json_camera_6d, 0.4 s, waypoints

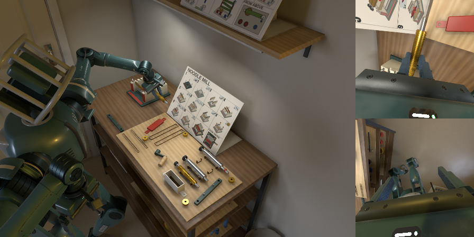R -268 278 811, 0 75 66, -39 60 -70, 110. L -109 -133 1577, 27 59 76, -76 62 -21, 21. Base. Camera 1854, 0 -76 -65
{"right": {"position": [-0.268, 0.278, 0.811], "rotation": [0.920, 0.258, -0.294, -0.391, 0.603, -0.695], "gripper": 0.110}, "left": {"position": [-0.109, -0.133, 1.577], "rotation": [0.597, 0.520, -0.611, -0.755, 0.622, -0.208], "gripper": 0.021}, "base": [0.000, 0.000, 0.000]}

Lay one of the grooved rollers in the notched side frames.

{"right": {"position": [-0.268, 0.278, 0.810], "rotation": [0.920, 0.258, -0.294, -0.391, 0.603, -0.695], "gripper": 0.110}, "left": {"position": [-0.188, -0.236, 1.680], "rotation": [0.599, 0.519, -0.610, -0.717, 0.686, -0.120], "gripper": 0.000}, "base": [0.000, 0.000, 0.000]}
